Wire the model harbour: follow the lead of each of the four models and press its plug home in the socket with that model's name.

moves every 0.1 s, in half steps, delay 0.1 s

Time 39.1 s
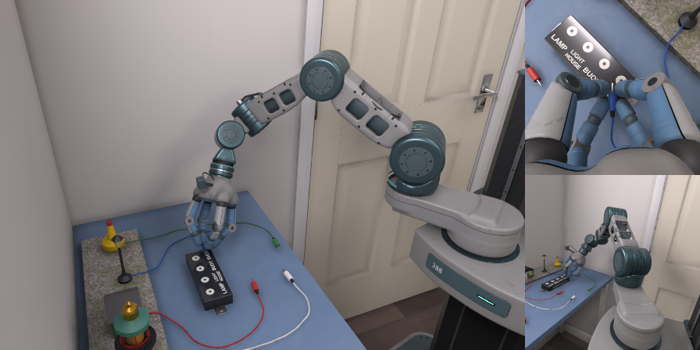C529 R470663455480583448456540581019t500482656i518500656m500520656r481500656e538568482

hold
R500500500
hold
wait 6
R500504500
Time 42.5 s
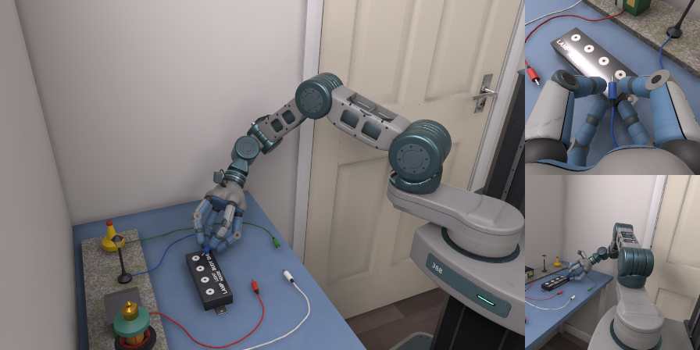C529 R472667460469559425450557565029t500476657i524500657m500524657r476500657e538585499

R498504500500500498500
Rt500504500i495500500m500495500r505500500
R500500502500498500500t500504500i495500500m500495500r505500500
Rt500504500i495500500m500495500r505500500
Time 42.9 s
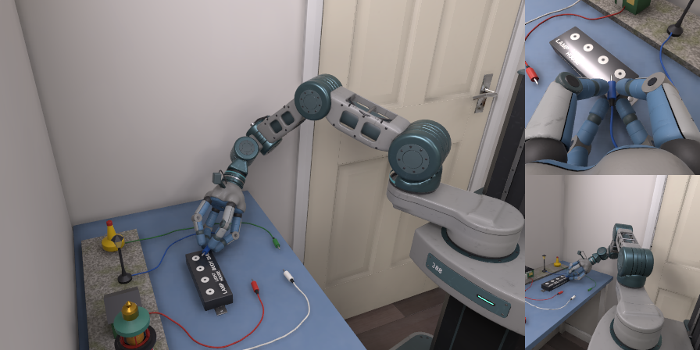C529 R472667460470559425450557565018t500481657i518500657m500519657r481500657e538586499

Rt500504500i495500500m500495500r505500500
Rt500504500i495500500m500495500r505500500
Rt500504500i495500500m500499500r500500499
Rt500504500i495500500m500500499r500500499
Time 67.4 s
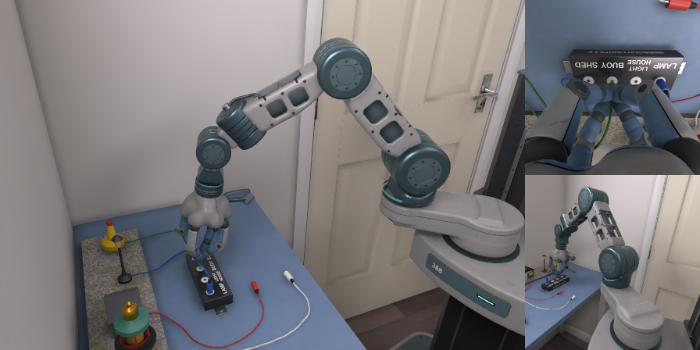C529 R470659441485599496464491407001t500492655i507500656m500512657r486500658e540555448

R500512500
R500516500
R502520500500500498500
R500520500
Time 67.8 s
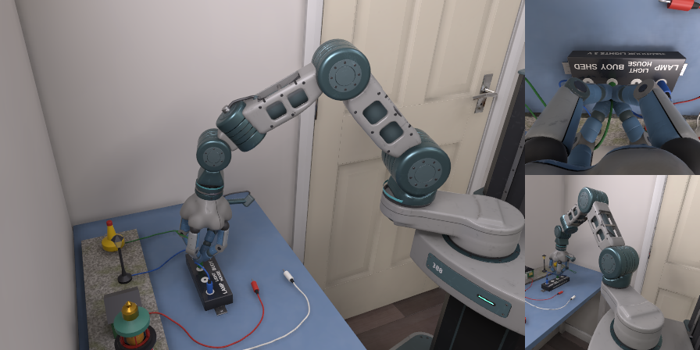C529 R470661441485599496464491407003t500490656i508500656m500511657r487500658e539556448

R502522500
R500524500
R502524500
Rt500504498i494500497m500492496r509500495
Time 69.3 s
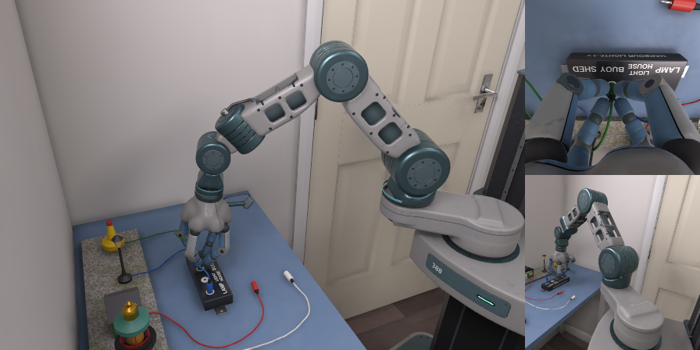C529 R470662441486599496464491407027t500476657i521500657m500522657r478500657e539556448

R498498500
hold
R500498500
hold
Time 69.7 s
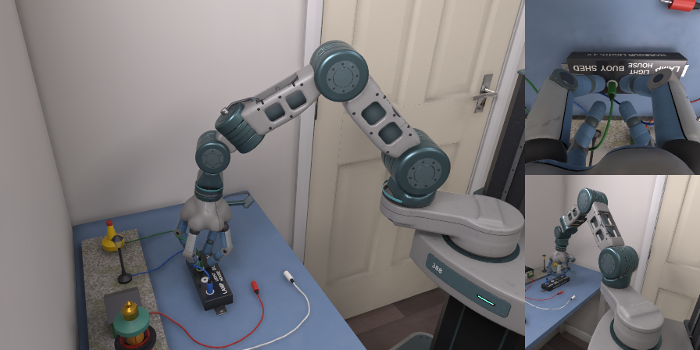C529 R470661441486599496464491407034t500474658i526500657m500526657r474500657e539556448

hold
hold
R504484500
R508466500502498500500
R522446495510488502500
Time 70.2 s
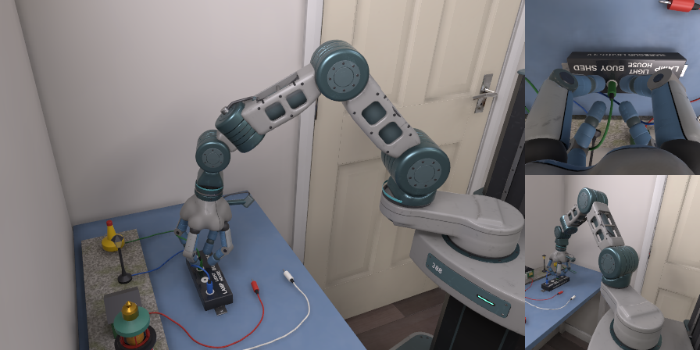C529 R470659441486599496464491407034t500474658i526500657m500526657r474500657e541554448

R534438491518476502500
R540452487528464501500
R540476485536454501500
R538494483540450497500
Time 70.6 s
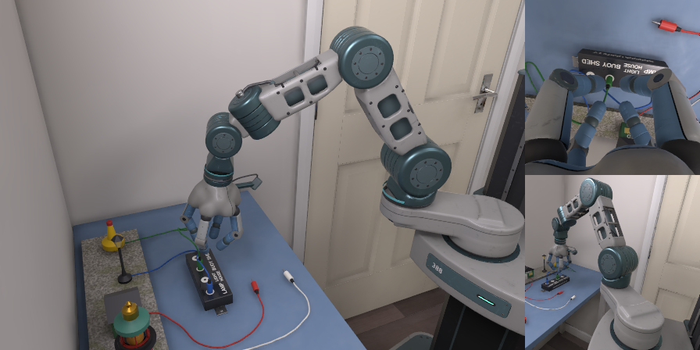C529 R477648440483598508483505402034t500473658i526500657m500526657r474500657e550547442

R540502483542450495500
R540510485544450491500
R538514485544450489500
R536516483544452485500
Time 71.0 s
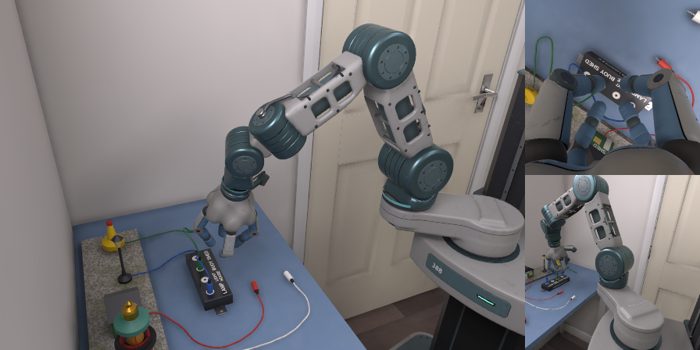C529 R485649437480593530520534408034t500473658i526500657m500526657r474500657e553547431

R536518485546454483500
R536520485546456479500
R536522485543458477500
R534524485543458475500
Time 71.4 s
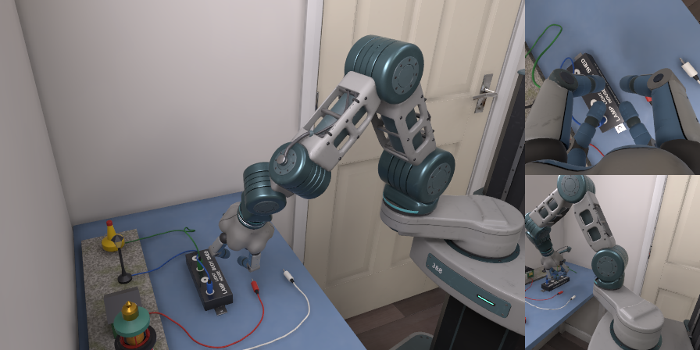C529 R493652434478583551553554435034t500473658i526500657m500526657r474500657e552550417

R532528487543460473500
R528530487539468473500
R522530489533474477500
R514528494522484485500
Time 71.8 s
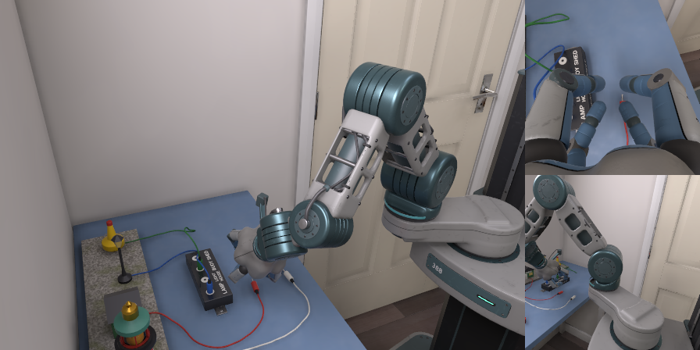C529 R499658432477570568577556469034t500473658i526500657m500526657r474500657e549559401

R508524498510492492500
R504514502
hold
hold
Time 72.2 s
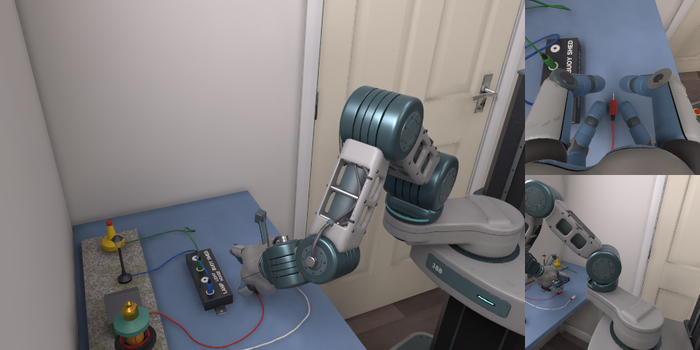C529 R501662432476566572582553478034t500473658i526500657m500526657r474500657e548562398

R500500500500500500500
hold
R500506500
R500516498500502500500
R500530498500504500500
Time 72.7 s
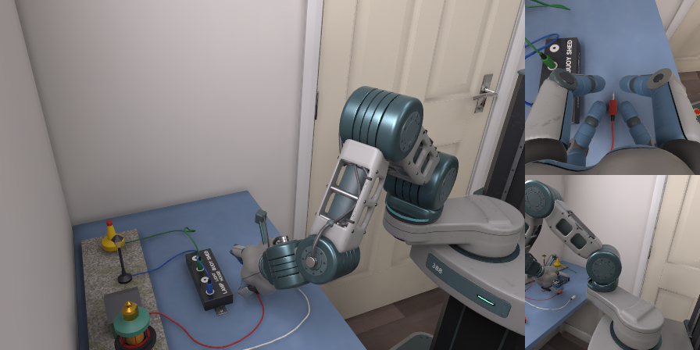C529 R501663432477566572582553478034t500473658i526500657m500526657r474500657e547563397

R500538500500506500500
R500534500
R500526500500502500500
R502516500
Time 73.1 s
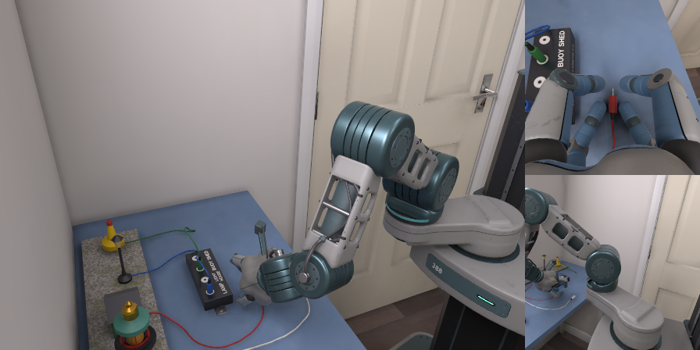C529 R501670432479565573581553475034t500473658i526500657m500526657r474500657e544569394

R502512500
R500508500m500500501
R500508500
Rm500503502r497500501e502506508
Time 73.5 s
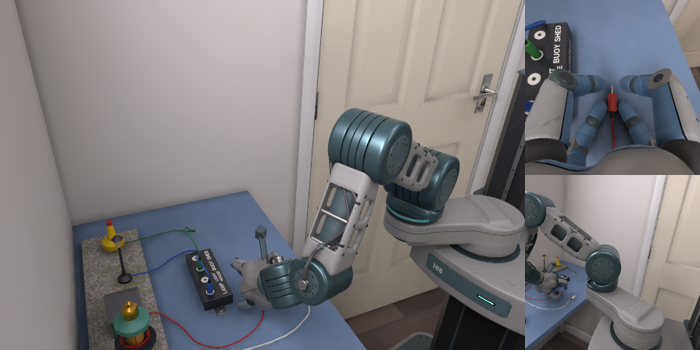C529 R501671432479565573581554475031t500473658i526500657m500524656r476500656e543569394

R500506500r496500502
Rm500505502r495500502
Rm500506503
Rt500506500i495500500m500498502r501500502
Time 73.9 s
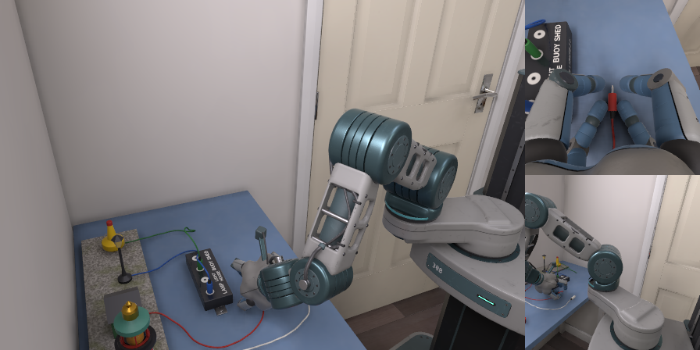C529 R501672432479565573581554475030t500473658i526500657m500523656r477500656e544570395

R500504500498500500500t500512500i489500501m500492502r508500502
Rt500505500i496500500m500499501r501500501
R500504502t500500498i498500498m500498498r501500498
hold
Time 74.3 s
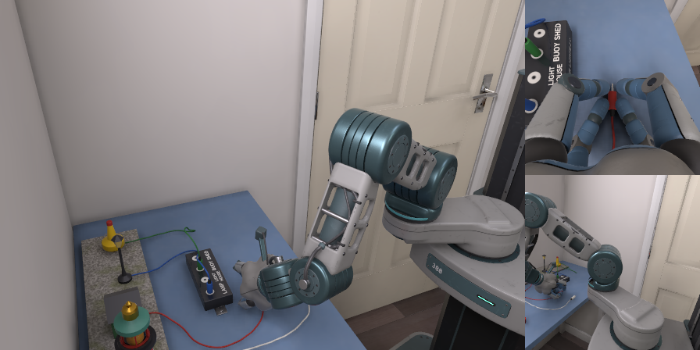C529 R501672432479566572580554475019t500481658i520500658m500519658r480500657e544570395

R500506502t500499499
Rr501500500
R500504500
hold
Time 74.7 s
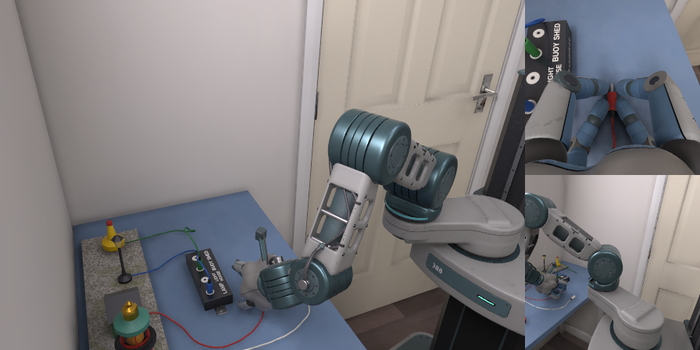C529 R501672432479566572580554475020t500480656i520500656m500519656r480500655e544570395

hold
hold
R500500500
R500494502
R500482502
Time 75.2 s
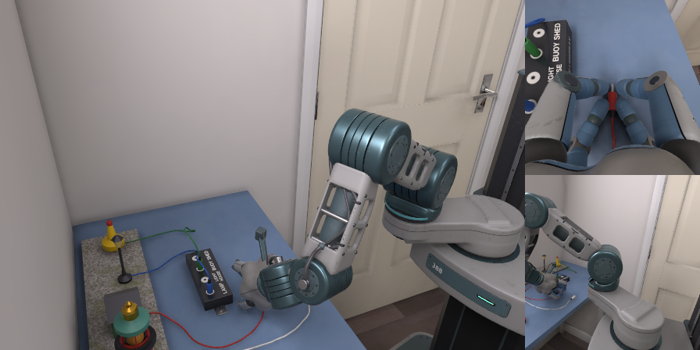C529 R501672432479566572581554475021t500480656i520500656m500519656r480500656e544570395

R500468500500498500500
R500452500498486498500
R500442500496472496500
R496450498496458496500
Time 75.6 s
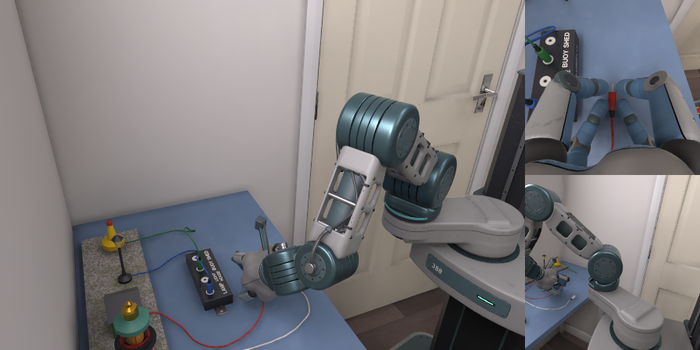C529 R501663432473567569584552482021t500480656i520500656m500519656r480500657e549561400

R490468494496448498500
R482484488496442500500
R474492485498442500500
R465500479502446502500
